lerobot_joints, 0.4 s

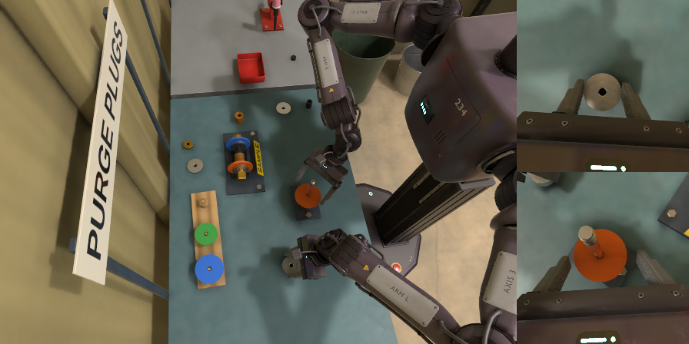R joints 71 37 -107 125 -42 -51 -60, 374 -7 874, 44 31 -84, 57 -82 0, 95. L joints 76 55 -113 113 -36 -40 -53, 474 199 827, 48 -4 -88, -7 -100 0, 53. Torso joints 767. Base. Camera 615 379 1819, -9 -44 -89, -99 16 1
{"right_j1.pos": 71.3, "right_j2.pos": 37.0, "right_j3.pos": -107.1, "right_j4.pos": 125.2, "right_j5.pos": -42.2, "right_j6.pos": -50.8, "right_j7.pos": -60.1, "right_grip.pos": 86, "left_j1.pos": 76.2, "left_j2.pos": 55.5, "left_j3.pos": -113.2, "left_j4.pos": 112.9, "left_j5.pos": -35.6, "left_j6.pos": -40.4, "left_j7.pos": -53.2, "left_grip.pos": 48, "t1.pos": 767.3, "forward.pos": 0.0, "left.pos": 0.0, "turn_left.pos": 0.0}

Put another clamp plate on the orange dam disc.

{"right_j1.pos": 76.1, "right_j2.pos": 52.3, "right_j3.pos": -104.1, "right_j4.pos": 135.2, "right_j5.pos": -51.4, "right_j6.pos": -48.7, "right_j7.pos": -48.7, "right_grip.pos": 50, "left_j1.pos": 82.5, "left_j2.pos": 58.0, "left_j3.pos": -109.1, "left_j4.pos": 121.2, "left_j5.pos": -46.9, "left_j6.pos": -37.3, "left_j7.pos": -50.6, "left_grip.pos": 39, "t1.pos": 767.0, "forward.pos": -0.1, "left.pos": 0.1, "turn_left.pos": 0.0}
